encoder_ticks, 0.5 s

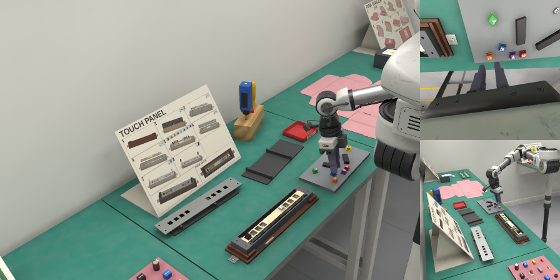R joints 95 98 -104 127 -87 85 18, 513 -218 74, -20 -4 -98, 21 -98 -1, 21. Torso joints 668. Base. Camera -48 893 919, 61 -60 -52, -73 -69 -6
3130,3168,868,3493,1054,3013,2255,21,668,0,0,2048

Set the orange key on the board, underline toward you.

3126,3158,847,3489,1032,3003,2255,21,668,0,0,2048
